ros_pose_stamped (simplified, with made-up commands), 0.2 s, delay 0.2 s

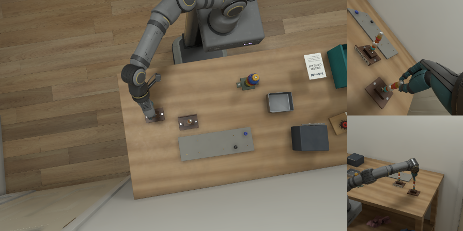R 457 -395 133, 0 0 -100, 99 12 0, 1, tips 7 29 105, 17 48 106, 6 38 58. Base. Camera 579 -324 1011, -11 2 -99, 16 99 0
pose: {position: {x: 0.4567, y: -0.3951, z: 0.1332}, orientation: {x: -0.665, y: -0.747, z: 0.001, w: 0.001}}
gripper: {position: 0.0010}
thumb: {thumb_x: 0.0065, thumb_y: 0.0294, thumb_z: 0.1051}
index: {index_x: 0.0166, index_y: 0.0481, index_z: 0.1063}
middle: {middle_x: 0.0057, middle_y: 0.0380, middle_z: 0.0585}
base: {forward: 0.0000, left: 0.0000, turn_left: 0.000}

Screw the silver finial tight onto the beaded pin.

pose: {position: {x: 0.4565, y: -0.3952, z: 0.1334}, orientation: {x: -0.665, y: -0.747, z: 0.001, w: 0.001}}
gripper: {position: 0.0000}
thumb: {thumb_x: 0.0149, thumb_y: 0.0328, thumb_z: 0.1036}
index: {index_x: 0.0138, index_y: 0.0458, index_z: 0.1050}
middle: {middle_x: 0.0057, middle_y: 0.0379, middle_z: 0.0577}
base: {forward: 0.0001, left: 0.0002, turn_left: 0.000}
